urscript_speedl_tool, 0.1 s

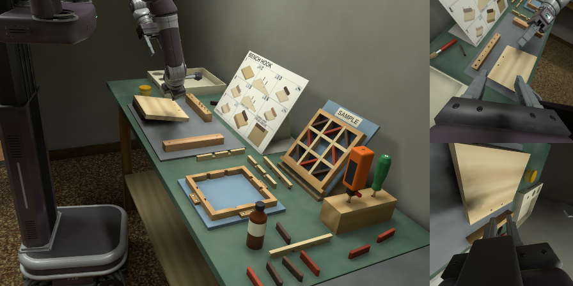R -129 513 1408, -9 65 75, -49 -69 54, 23. L -216 399 1606, 45 75 -49, -73 -1 -69, 60. Base. Camera 637, 3 45 89, 100 -6 0

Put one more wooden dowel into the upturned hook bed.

speedl(in_tool([-0.098, -0.001, 0.059, 0.38, 0.14, -0.61]), a=5) # right
rq_move(193) # right
speedl(in_tool([0.000, 0.000, 0.000, 0.00, 0.00, 0.00]), a=5) # left
rq_move(93) # left
set_base([0.000, 0.000, 0.00])
